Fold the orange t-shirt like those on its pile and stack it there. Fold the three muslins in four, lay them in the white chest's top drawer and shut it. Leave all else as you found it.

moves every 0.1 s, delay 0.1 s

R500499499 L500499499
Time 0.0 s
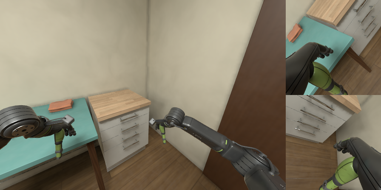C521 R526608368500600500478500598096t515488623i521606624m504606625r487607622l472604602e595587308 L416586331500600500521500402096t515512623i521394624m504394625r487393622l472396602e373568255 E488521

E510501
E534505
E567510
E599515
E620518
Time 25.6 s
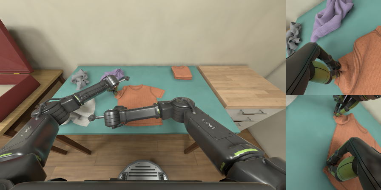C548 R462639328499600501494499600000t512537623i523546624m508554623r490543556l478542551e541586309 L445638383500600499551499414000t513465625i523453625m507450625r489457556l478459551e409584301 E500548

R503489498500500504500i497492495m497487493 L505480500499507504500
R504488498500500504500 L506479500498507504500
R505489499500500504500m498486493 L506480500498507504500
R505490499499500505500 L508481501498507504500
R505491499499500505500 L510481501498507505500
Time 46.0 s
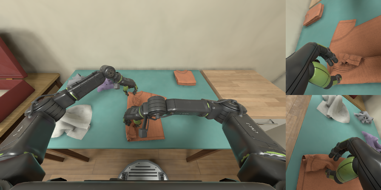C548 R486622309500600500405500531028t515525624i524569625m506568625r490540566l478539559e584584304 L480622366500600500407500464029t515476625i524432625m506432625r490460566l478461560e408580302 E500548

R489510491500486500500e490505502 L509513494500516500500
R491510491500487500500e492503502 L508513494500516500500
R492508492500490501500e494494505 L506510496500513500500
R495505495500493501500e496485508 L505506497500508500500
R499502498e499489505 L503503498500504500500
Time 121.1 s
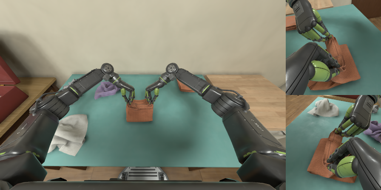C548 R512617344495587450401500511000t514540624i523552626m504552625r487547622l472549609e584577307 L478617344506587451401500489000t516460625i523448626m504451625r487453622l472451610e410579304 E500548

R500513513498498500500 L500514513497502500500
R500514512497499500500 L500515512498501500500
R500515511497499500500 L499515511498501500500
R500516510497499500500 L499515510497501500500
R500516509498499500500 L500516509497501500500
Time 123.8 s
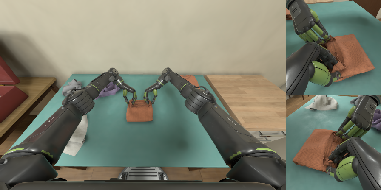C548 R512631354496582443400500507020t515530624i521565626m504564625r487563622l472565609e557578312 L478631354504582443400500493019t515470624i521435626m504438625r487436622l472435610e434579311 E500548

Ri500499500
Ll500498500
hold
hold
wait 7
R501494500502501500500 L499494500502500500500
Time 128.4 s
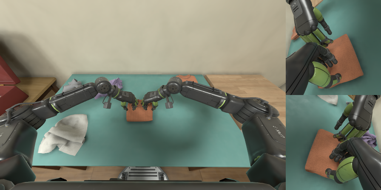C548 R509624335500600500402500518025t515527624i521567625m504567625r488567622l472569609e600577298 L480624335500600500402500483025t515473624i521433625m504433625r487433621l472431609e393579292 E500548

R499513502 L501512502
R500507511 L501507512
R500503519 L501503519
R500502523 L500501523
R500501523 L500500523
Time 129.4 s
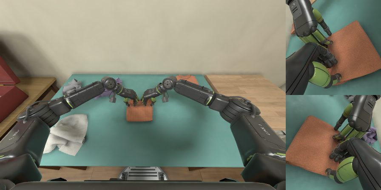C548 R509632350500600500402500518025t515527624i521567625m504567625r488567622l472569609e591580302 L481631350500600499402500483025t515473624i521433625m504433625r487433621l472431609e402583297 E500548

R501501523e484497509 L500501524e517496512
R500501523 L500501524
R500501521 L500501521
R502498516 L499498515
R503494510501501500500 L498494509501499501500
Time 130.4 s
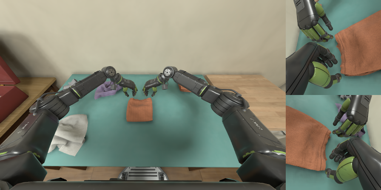C548 R512625368500600500403500524025t515527624i521567625m504567625r488567622l472569609e584576307 L477625368500600500403500477025t515473624i521433625m504433625r487433621l472431609e410578304 E500548

L498494499
hold
hold
hold
R498498495500498500500t500488500i500512500m500512500r500511500l501511500 L495496497501498500500
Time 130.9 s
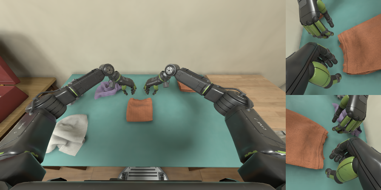C548 R513623368500600500404500526025t515527624i521567625m504567625r488567622l472569609e585575307 L476622368500600500403500474025t515473624i521433625m504433625r487433621l472431609e408577303 E500548

R496497491500497499500t500476500i500524500m500523500r500518500l500523500 L489493494501496500500
R494497487500496499500t500469500i500530500m500532500r500528501l499529496 L483490492500494500500
R492496485501495500500i500521500r500520500l500520495 L480489490500492500500
R492497484500495500500t500486500r500516499l500510496e501498500 L478488489500491500500e477492487
R492498484500495500500i500505500r500508499e500498501 L478488488500491500500
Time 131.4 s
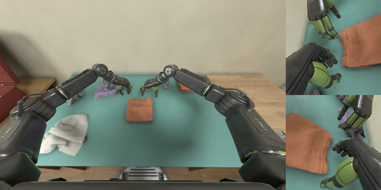C548 R510622363500600500402500520088t515496625i521598626m504599625r488595623l472598606e586575306 L468618364500600501407500464025t515473624i521433625m504433625r487433621l472431609e401576299 E500548

R492498485500495500500l500502499 L479488489500491500500
R492499486500495500500 L479489488500491500500
R493499487500496500500 L479490487500492500500
R493498487500497500500 L479491487500492500500
R494498487500497500500 L480492487499491500500
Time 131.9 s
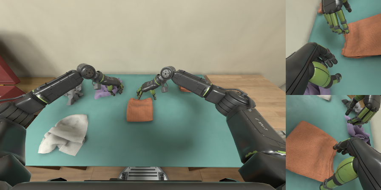C548 R506621356501600501401501511094t515492624i521601626m504601625r488601622l472601604e586575306 L456613358500600501414500449025t515473624i521433625m504433625r487433621l472431609e388572290 E500548

R494499488500497500500 L480492487499491500500
R494500489500497500500 L480493486500492500500
R493501490500497501500 L480493485500492500500
R494502490 L480493485500492500500
R494502490500498500500 L481494485500492500500
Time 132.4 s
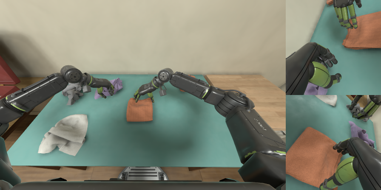C548 R502622350500600500400500506094t515492624i521601626m504601625r488601622l472601604e586576306 L445609351500600500424501435025t515473624i521433625m504433625r487433621l472431609e379569279 E500548

R495503490500498500500 L481494484500492500500
R494504490500498500500 L481493483500492500500
R495504491500498500500 L482494482500492500500
R495505491500498500500 L482495482500492500500
R495506492 L481495482499492500500
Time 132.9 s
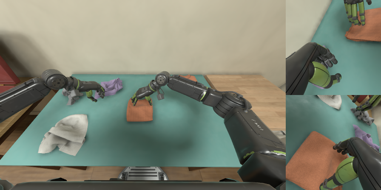C548 R498624345501600500400501502094t515492624i521601626m504601625r488601622l472601604e585577306 L434607342501600501435501424025t515473624i521433625m504433625r487433621l472431609e372564266 E500548

R495506492500499500500 L481495482499492501500
R496507492 L482496481500492501500
R496507493500499501500 L483497481500492500500
R497506495 L487497485500494500500
R498504497 L491498489500496500500
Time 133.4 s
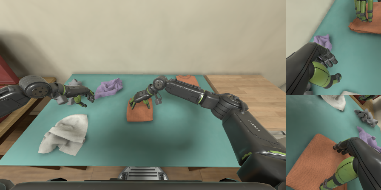C548 R496628342500600500400500500094t515492624i521601626m504601625r488601622l472601604e584580306 L424606333500600500446500416025t515473624i521433625m504433625r487433621l472431609e367558251 E500548

L496499494
L500499498500499500500
hold
hold
hold
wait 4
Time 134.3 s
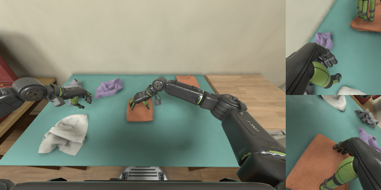C548 R495630341500600500400500500094t515492624i521601626m504601625r488601622l472601604e584581306 L422605331500600501450501414025t515473624i521433625m504433625r487433621l472431609e366556247 E500548

hold
R502500499
R501501499
R501501499
R501501499
R501501499
R501501499
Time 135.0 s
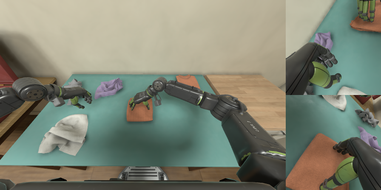C548 R495631341500600500400500500094t515492624i521601626m504601625r488601622l472601604e584581306 L422605331500600501450501414025t515473624i521433625m504433625r487433621l472431609e366556247 E500548

R501501499
R501501499
R500501499
R500501499
hold
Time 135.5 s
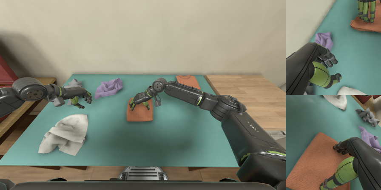C548 R495632341500600500400500500094t515492624i521601626m504601625r488601622l472601604e584582306 L422605331500600501450501414025t515473624i521433625m504433625r487433621l472431609e366556247 E500548

R501500499
R501501499
R501501499
R501501499
hold
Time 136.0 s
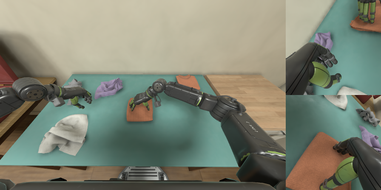C548 R495633341500600500400500500094t515492624i521601626m504601625r488601622l472601604e584582305 L422605331500600501450501414025t515473624i521433625m504433625r487433621l472431609e366556247 E500548

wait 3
R501500499
hold
R501501499
hold
R501501499
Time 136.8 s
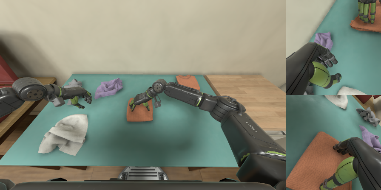C548 R495633341500600500400500500094t515492624i521601626m504601625r488601622l472601604e584583305 L422605331500600501450501414025t515473624i521433625m504433625r487433621l472431609e366556247 E500548

hold
R501501499
hold
R501501499
hold
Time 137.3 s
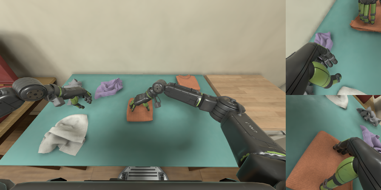C548 R495634341500600500400500500094t515492624i521601626m504601625r488601622l472601604e584583305 L422605331500600501450501414025t515473624i521433625m504433625r487433621l472431609e366556247 E500548

R501501499
hold
R501501499
hold
R501501499
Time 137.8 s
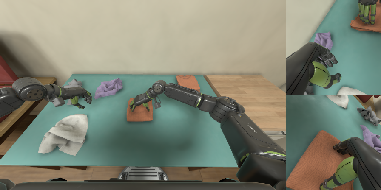C548 R495635341500600500400500500094t515492624i521601626m504601625r488601622l472601604e584584305 L422605331500600501450501414025t515473624i521433625m504433625r487433621l472431609e366556247 E500548

hold
R501501499
hold
hold
R501500500
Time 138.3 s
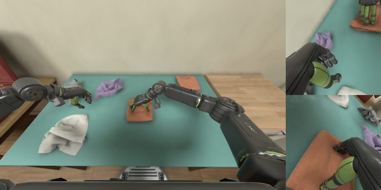C548 R495636341500600500400500500094t515492624i521601626m504601625r488601622l472601604e583584305 L422605331500600501450501414025t515473624i521433625m504433625r487433621l472431609e366556247 E500548

hold
R500500499
hold
R501500499
hold
Ri500500499m501501500
R501499499500502500500
R501500499500504499500i500500499
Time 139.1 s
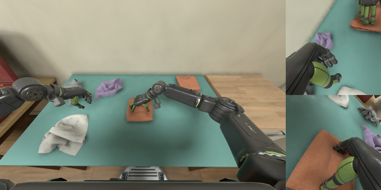C548 R495636341500600500400500500093t515492624i521601626m504601625r488601622l472601604e583584305 L422605331500600501450501414025t515473624i521433625m504433625r487433621l472431609e366556247 E500548

R501500499500508499500
R501499499500511500500
R501500499500512500500i500500501m500501501
R501500499500513500500r500501499
R501500500500513500500
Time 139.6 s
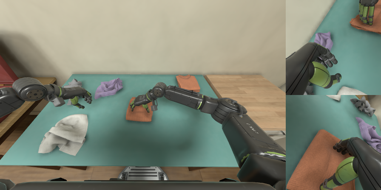C548 R495636341501600500402501518095t515492624i521602625m505602626r488602622l472601604e585584304 L422605331500600501450501414025t515473624i521433625m504433625r487433621l472431609e366556247 E500548

R501500499500513500500m499499500
R501500499500513500500t500501500m499501500r500496500l500498501
R501500499500513500500t500506502i500498501m499500500l500497501
R501500499500513500500t500511502i500495501m500498500
R501500500500513500500t501512502
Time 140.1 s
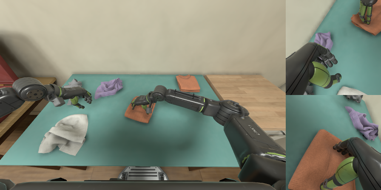C548 R495636341500600500409500542091t514495625i521600626m504602626r488599621l472598605e587585303 L422605331500600501450501414025t515473624i521433625m504433625r487433621l472431609e366556247 E500548

R501500500500513500500i500497501
R501500499500512499500r500498500l500500501
R501500499500512499500t501500500i500503499
R500500499500513500500t500496499i500503499
R501501499500512500500t500495499i500503499m499501500
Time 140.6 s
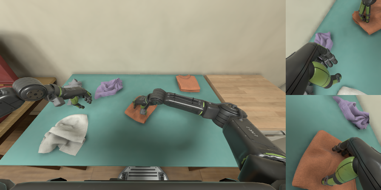C548 R495636342500600500422501562079t515504626i521595627m505600626r488597621l472598606e587588301 L422605331500600501450501414025t515473624i521433625m504433625r487433621l472431609e366556247 E500548

R501501499500508500500t500494499i500505499
R501500499500505499500l500499500
Rt501496500
hold
R501500499500500500500
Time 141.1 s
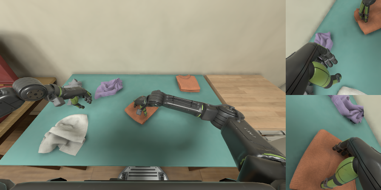C548 R495636342500600500429501571088t515497625i521599626m504601626r488597621l472596606e585590301 L422605331500600501450501414025t515473624i521433625m504433625r487433621l472431609e366556247 E500548

Rt500504500i500499500m500499500
Rt500509501i500496500m500498500
R501500499500501500500t500512501i500495501m500497500
R501500499500505500500t500507500i500497500m500498500
R501500499500509500500t500501500i500499500r500498500l500500501
R501500499500512500500t500496499i500501499l500499501
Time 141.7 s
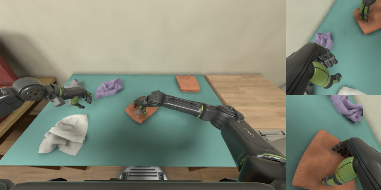C548 R495637342500600500431500572078t515504626i521596627m504600625r488597621l472597606e585591301 L422605331500600501450501414025t515473624i521433625m504433625r487433621l472431609e366556247 E500548

R501500499500513500500r500497500
R501500499500514499500t501496499
R500500499500515499500l500498501
R500500499500514500500t501498500
R501500498500514500500r500499500
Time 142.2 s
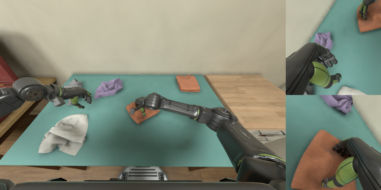C548 R495637342500600500452500588082t515500625i521596626m504599625r488594621l472595607e581594300 L422605331500600501450501414025t515473624i521433625m504433625r487433621l472431609e366556247 E500548

R501500499500514500500t500499500
R501501499500514500500
R501501499500514500500i500501500
R501500499500515500500t501499500
R501500499500515499500
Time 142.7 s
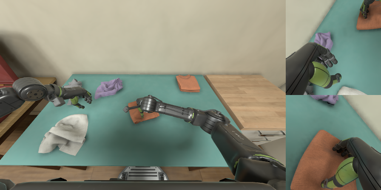C548 R495637342500600500477500597084t514499625i521597626m504599625r488594621l472594607e576598299 L422605331500600501450501414025t515473624i521433625m504433625r487433621l472431609e366556247 E500548

R501500499499514499500
R501500499499514500500
R501500499500514500500
R501501499500514499500
R501501499500514500500
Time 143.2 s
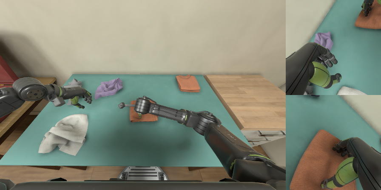C548 R495637342500600500504500600086t515498625i521597626m504599625r488594621l472594607e569601299 L422605331500600501450501414025t515473624i521433625m504433625r487433621l472431609e367556247 E500548

R501500498500515500500
R501500498500515500500
R500500499499514500500
R501500499499514500500
R501501499500514499500
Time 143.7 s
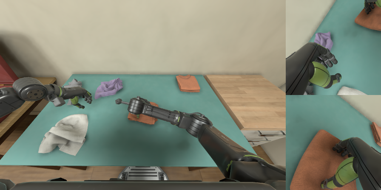C548 R495637342500600500531500595086t515498625i521597626m504599625r488594621l472594607e561604299 L422605331500600501450501414025t515473624i521433625m504433625r487433621l472431609e367556248 E500548

R501500499500514499500
R501500499500514500500
R500501499500514500500
R500500499499514500500
R501500499499514500500
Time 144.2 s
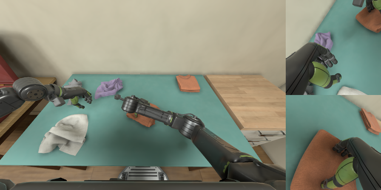C548 R495637342500600501555499583086t515498625i521597626m504599625r488594621l472594607e553605298 L422605331500600501450501414025t515473624i521433625m504433625r487433621l472431609e367556248 E500548

R501500499500515500500
R502500499500515500500
R501499499499514500500
R501499499499514501500
R501500499500514501500
